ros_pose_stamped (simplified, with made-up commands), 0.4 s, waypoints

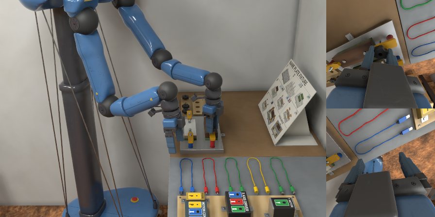R 475 -329 139, 14 -4 -99, -4 -100 4, 94. L 578 -94 98, 0 1 -100, -37 -93 -1, 35. Base. Camera 829 -1653 964, -26 86 -44, 96 28 -3
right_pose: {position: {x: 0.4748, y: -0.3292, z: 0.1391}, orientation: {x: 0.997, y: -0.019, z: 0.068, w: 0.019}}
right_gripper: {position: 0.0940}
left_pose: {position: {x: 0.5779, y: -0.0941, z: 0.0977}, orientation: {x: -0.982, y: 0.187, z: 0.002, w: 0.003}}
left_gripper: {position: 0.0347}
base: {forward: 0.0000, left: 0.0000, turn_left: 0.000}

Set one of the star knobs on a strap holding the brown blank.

right_pose: {position: {x: 0.4756, y: -0.3297, z: 0.1384}, orientation: {x: 0.997, y: -0.019, z: 0.068, w: 0.019}}
left_pose: {position: {x: 0.5781, y: -0.0942, z: 0.0964}, orientation: {x: -0.983, y: 0.186, z: 0.002, w: 0.003}}
left_gripper: {position: 0.0477}
base: {forward: 0.0001, left: -0.0001, turn_left: 0.000}
